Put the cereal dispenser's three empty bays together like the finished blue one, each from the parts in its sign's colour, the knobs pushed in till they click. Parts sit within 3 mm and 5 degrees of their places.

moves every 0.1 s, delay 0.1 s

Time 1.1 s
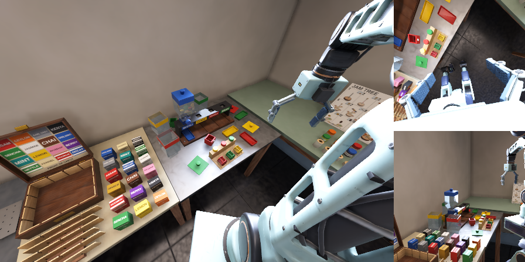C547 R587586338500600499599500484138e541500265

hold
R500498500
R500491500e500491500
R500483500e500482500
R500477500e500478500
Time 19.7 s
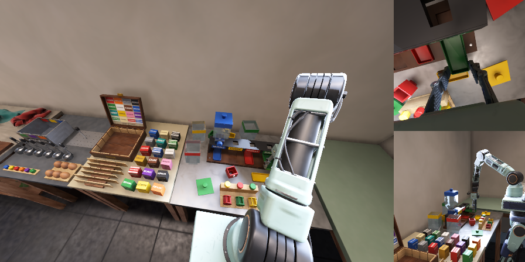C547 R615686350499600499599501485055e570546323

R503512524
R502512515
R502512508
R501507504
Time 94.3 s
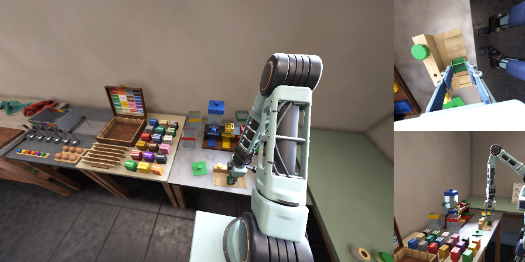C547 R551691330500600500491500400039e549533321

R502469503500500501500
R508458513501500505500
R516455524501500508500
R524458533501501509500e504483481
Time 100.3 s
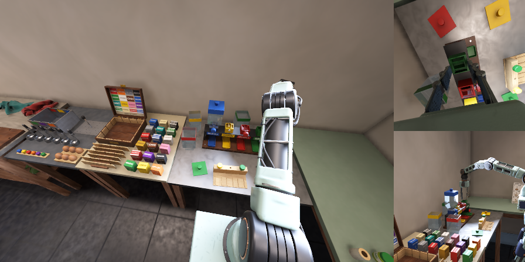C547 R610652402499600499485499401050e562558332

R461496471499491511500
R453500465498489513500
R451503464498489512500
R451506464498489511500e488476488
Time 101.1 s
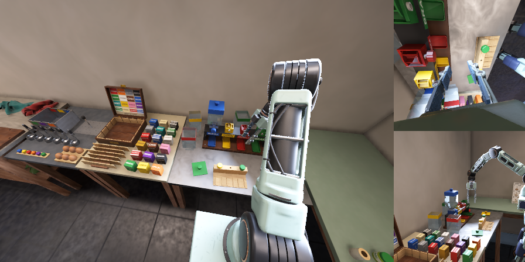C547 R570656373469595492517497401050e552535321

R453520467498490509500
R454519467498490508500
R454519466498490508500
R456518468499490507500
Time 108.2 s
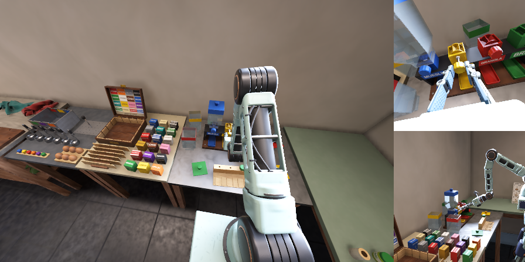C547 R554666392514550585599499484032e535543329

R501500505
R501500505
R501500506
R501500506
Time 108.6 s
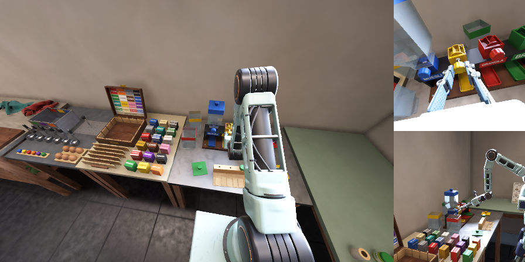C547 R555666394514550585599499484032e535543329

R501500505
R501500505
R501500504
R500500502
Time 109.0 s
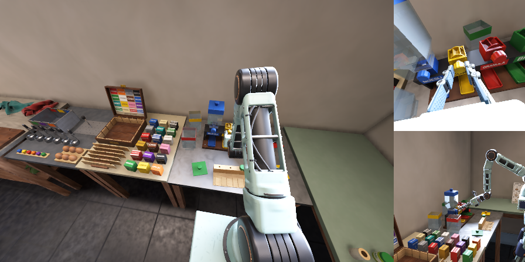C547 R555666397514550585599499484032e536543329

hold
hold
R500500503
R501500506
R501500507
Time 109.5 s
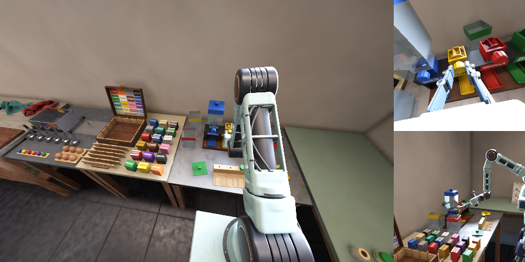C547 R555665397514551585599499484032e536543329

R501501507
R501501508
R501501507
R500501502
R500501498
R500501497
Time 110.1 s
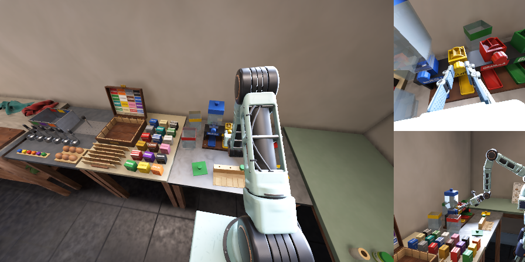C547 R555665397514551585599499484032e536543329

hold
hold
hold
hold
R500500500499500500513
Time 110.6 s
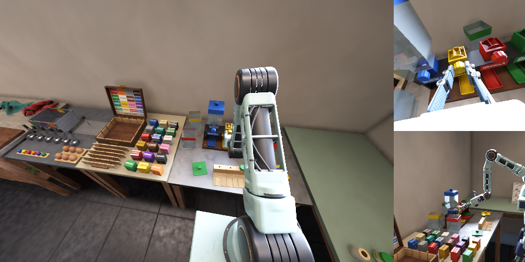C547 R555665396514550586599499484032e536543329

R500500501
R500500502
hold
hold
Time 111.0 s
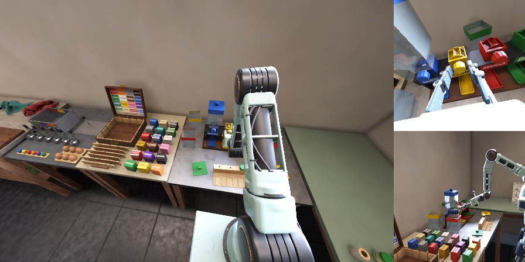C547 R555666397514551585599499484045e536543329

hold
R498496487500500500504
R497493474498500500500
R501497470488498498500
R506504471475496495500
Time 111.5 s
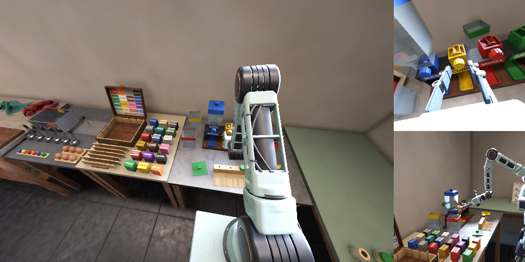C547 R554664389514554583599498485049e535537325

R510507470467494494500
R511508469464493494500
R514508466462491494500
R514508464461490494500
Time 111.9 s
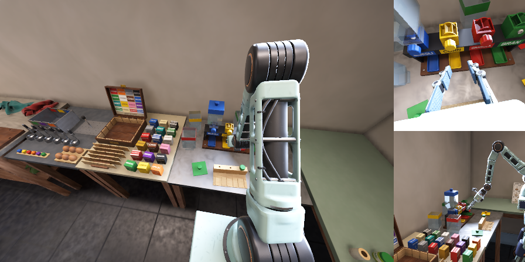C547 R558667377513582555599487496049e536525315

R516507461460489494500
R516506461459488495500
R516504462458488497500
R514502463459488498500
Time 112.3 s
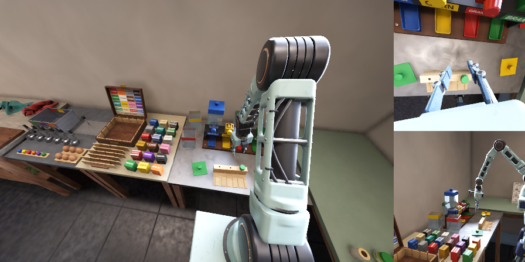C547 R565670358517598494596485526049e543529318

R511505470467491499500
R508509479477494500500
R504513489488497500500
R501514497
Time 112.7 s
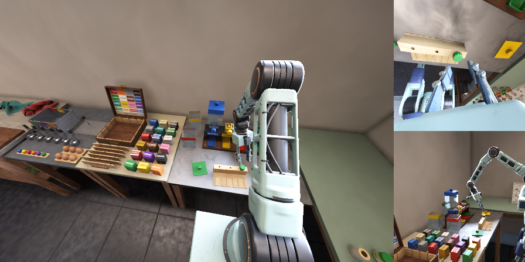C547 R570672347520587455592500540049e545541327

R500509500
R500503500500500500500
hold
hold
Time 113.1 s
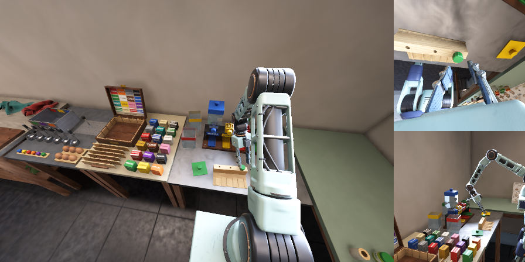C547 R570675346520586454591500541049e545543328

hold
R500510501
R500520501
R500523501
R500520500
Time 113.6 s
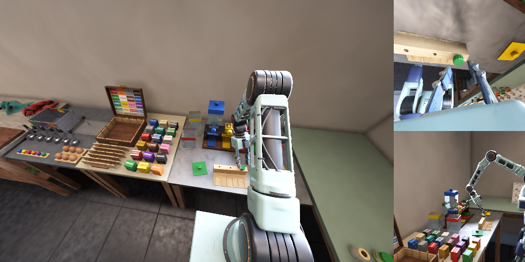C547 R569681347520586454591500540049e545548331

R500512500
R500504500
hold
R500500500500499500470
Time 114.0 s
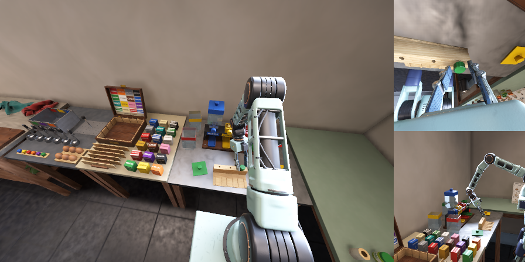C547 R570685347520586454591500541049e545551332

hold
hold
hold
hold
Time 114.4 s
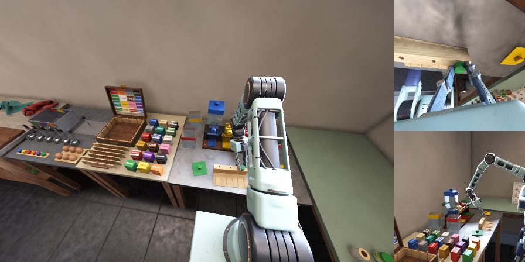C547 R570685347521586454591500541033e545551332

hold
hold
hold
R500487500
R500473500
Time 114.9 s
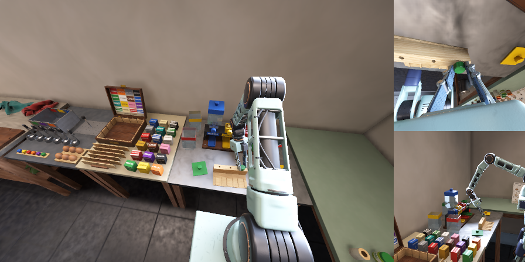C548 R570683347521586454591500541032e545549331

R500466500
R500466500500501500500
R501469501501501500500
R505475502505501500500
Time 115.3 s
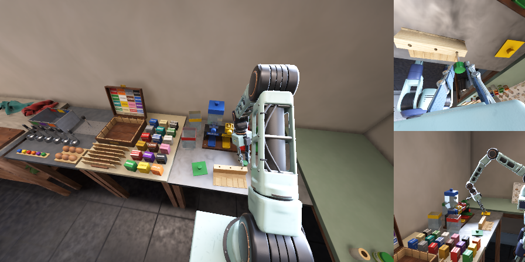C547 R570668347520587455591499541032e545538325

R514488508517504500500
R522499514529507501500
R528504517536508502500
R530504519538509502500
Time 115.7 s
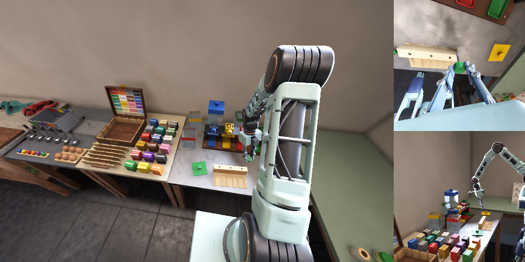C547 R578667352517598489594487530032e550525313

R531502521539510503500
R532499521539510503500
R534498520539510504500
R533498519539510506500e570521481
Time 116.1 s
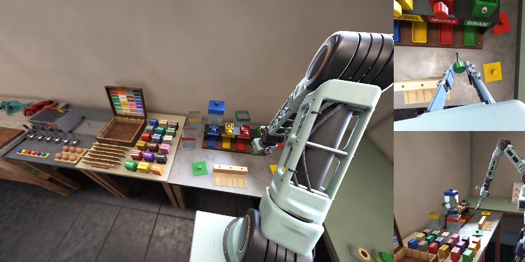C547 R591667360516592537598480508032e561522305

R532497517539509509500e575535481
R528496515538508511500
R521495515530505509500
R514497515520503506500
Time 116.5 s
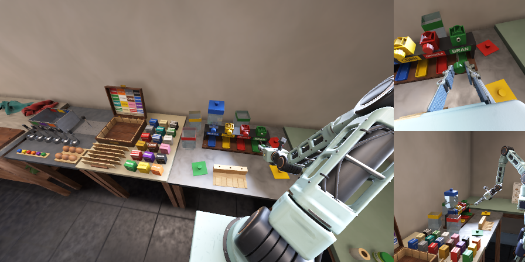C547 R604665368514557581599496486032e596539296

R507499515510502503500
R503500513
R502501508
hold
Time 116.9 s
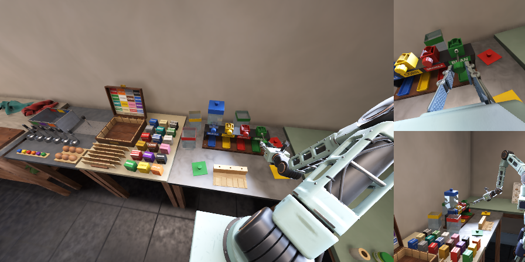C547 R607665373514550585599500484032e600544296

R500500500
hold
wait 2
R500501502
R500501504
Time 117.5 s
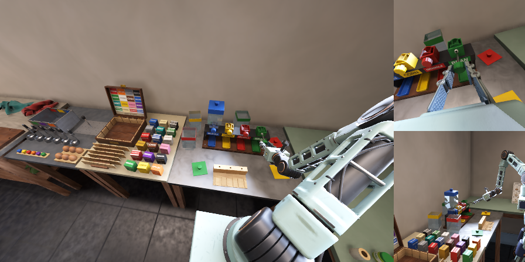C547 R607665373514550585599500484032e600544296

R500501505
R501500505
R501500506
R500500506
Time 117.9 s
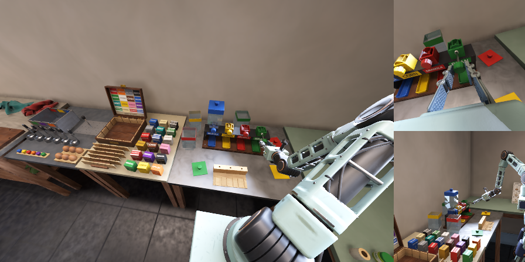C547 R607666375514550585599500484032e600545297

R500500506
R501500505
R501500505
R501500505
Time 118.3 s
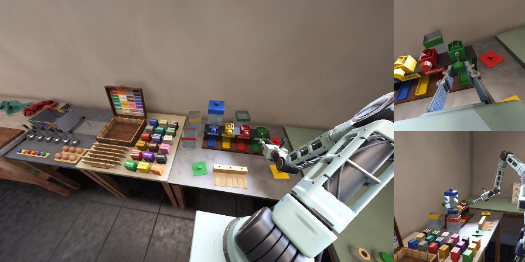C547 R607666378514550585599500484032e599545298

R501500506
R501499506
R501499505
R501500505
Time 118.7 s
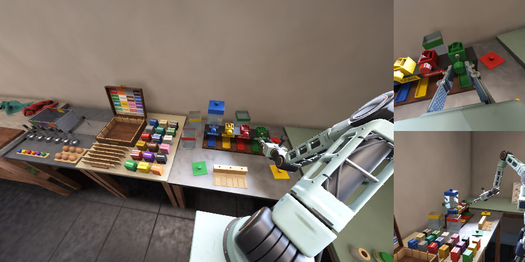C547 R608665381514550585599500484032e599545299

R501500505
R500500506
R500500506
R501500505
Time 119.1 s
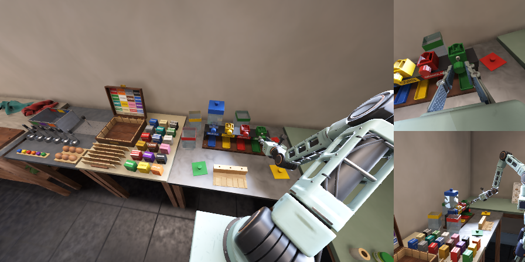C547 R608666383514550585599500484032e598546300

R502500505
R501500505
R501500505
R501500506
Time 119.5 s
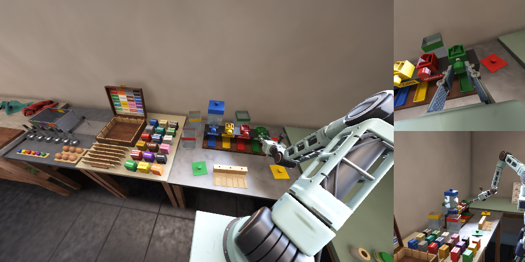C547 R609666385514550585599500484032e598546301

R501499506
R501499505
R500500503
hold
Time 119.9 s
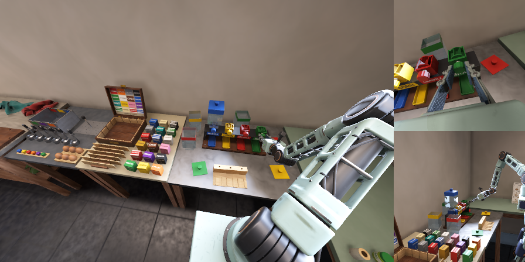C547 R609665387514550585599500484032e598546301

hold
hold
R500500502
R501500505
R501500506
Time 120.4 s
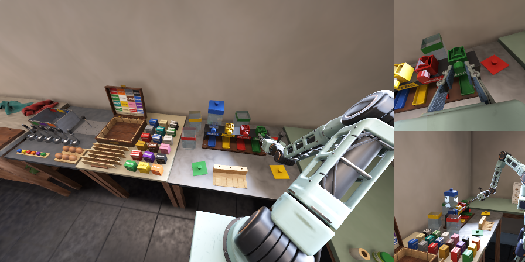C547 R609666388514550585599500484032e597547302

R501500506
hold
hold
R500500501
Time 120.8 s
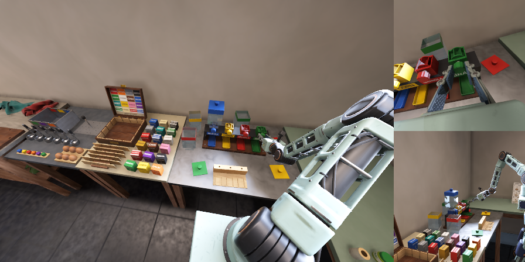C547 R609665389514551585599500484032e597547302

R500500497
R499500496
hold
hold
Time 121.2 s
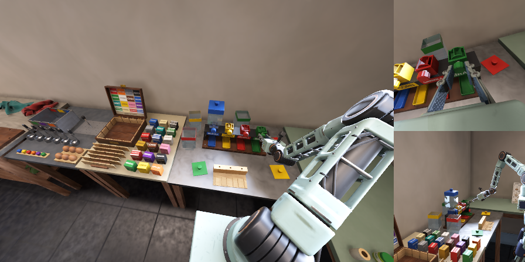C548 R609665387514550586599500484032e598547301

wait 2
R500500499499500500513
R500500500
R500500501
hold
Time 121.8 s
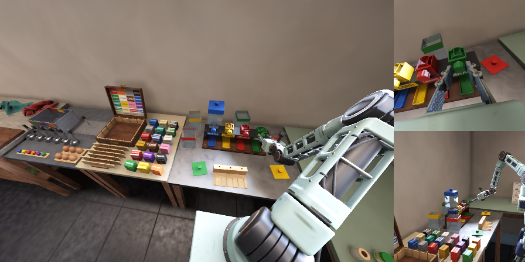C547 R609665388514550585599499484045e597546302

hold
hold
R499496488
R495493477500500501540
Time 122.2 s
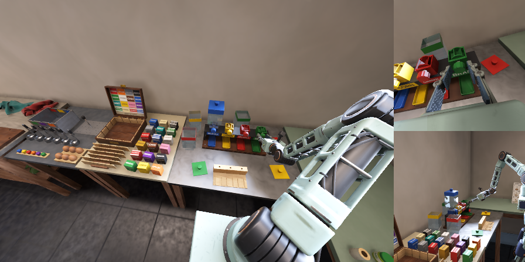C547 R609665387514551585599499484045e597546302

R486492477498503501540
R475494484495506501540
R458495493492510502540
R446496496489513503540
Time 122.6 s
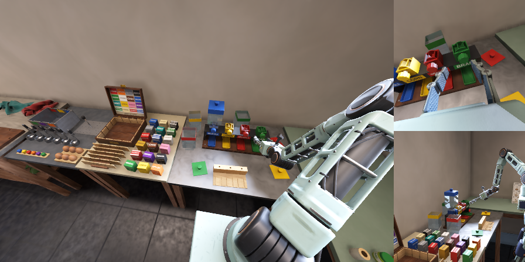C547 R597662379520556580597501476082e588537303

R439498498488514503530
R439498500489514504500
R439498501490513505500
R437498501491513506500e443486510
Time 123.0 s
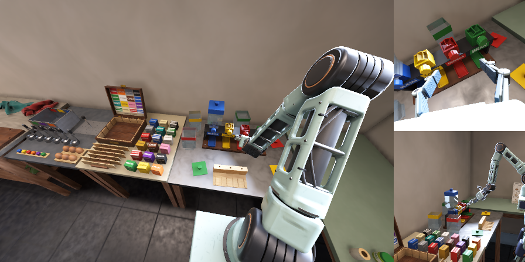C547 R572661378531570565590501456112e561527312

R438498503491513506500e447490506
R440498505492513506500e451494503
R440497507492515508500e459498502
R441497509492516509500e470502504
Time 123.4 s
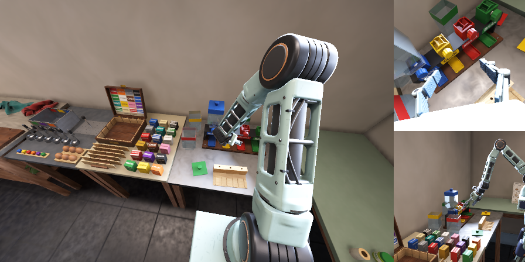C547 R545659381535580549579503439112e540524314

R441496513492518511500e482508509
R445495517492520512500e492515515
R445492522492524515500e498522520
R447491526492527517500
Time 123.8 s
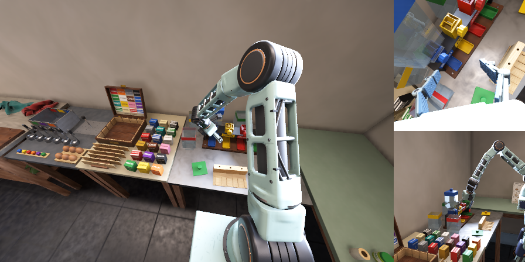C547 R519656389532590529555507417112e534531320

R453490530492530518500
R458488533491533520500
R464486536492532521500
R470484538495529519500
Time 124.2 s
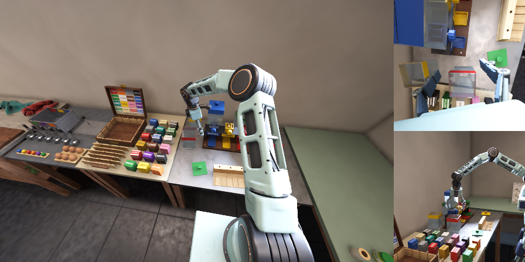C547 R500651403512599505508504400112e534548331

R477486533498520512500
R483490525499510506500
R492495514500504503500
hold
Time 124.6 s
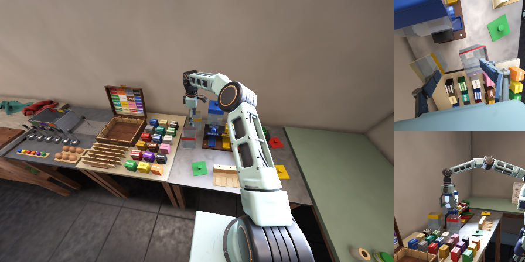C548 R492647414500600500488499401112e529560336

R502499502
hold
hold
B502500500
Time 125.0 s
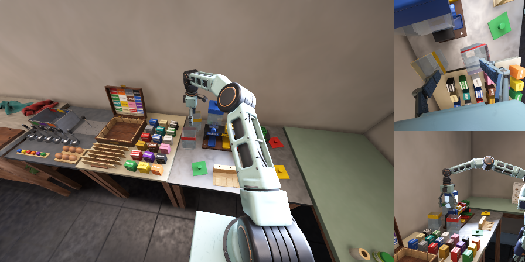C547 R492646414499600500488500401112e529560336

B510500500
B524500500
B539500500
R501502502500500500500 B548500500
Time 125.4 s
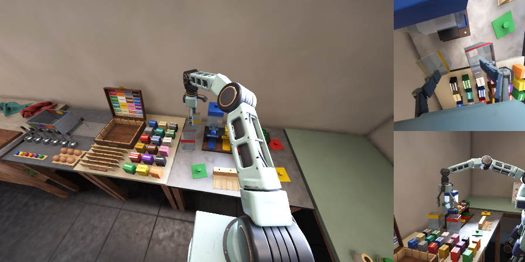C547 R492646415500600501488501401112e530559337

B549501500
B544501500
B530500500
B514500500
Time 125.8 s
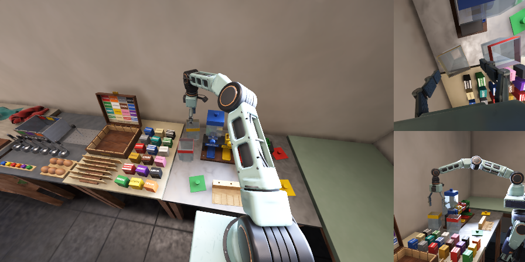C548 R492647414500600501488501401112e530559335

hold
hold
hold
hold
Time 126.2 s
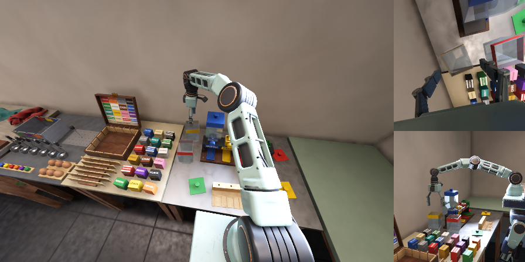C547 R492646415500600501488501401112e530559336

hold
hold
R500511502
R500522503e502516506
R500524503e502518507
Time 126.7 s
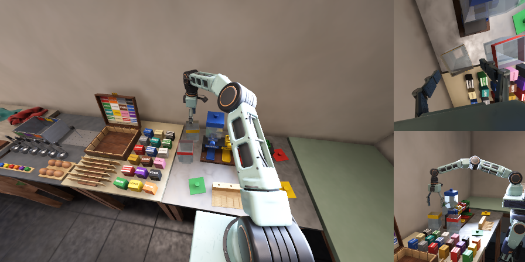C547 R492650415500600501488501401112e530563338

R500519503
R499511501
hold
hold
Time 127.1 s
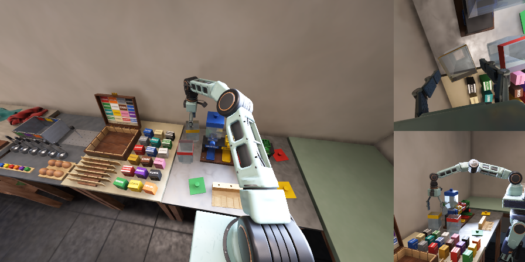C547 R492656416500600501488501401112e530566338

hold
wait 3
R500500499
hold
hold
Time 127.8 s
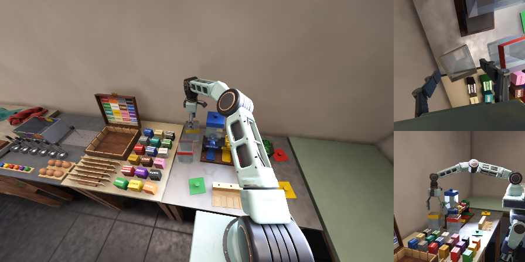C547 R492656415500600501488501401112e530566338

hold
R500505501500493499500
R499512502500487499500
R499518502499488500500
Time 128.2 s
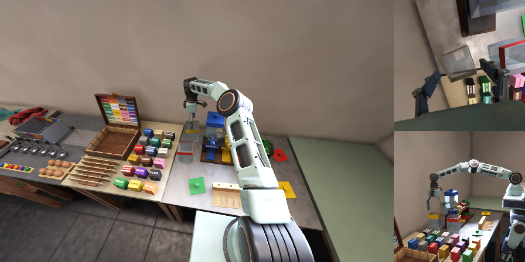C547 R492658416500600501495501400112e530566339

R500520502500494500500
R500519501500498500500
R500516500
R501509500
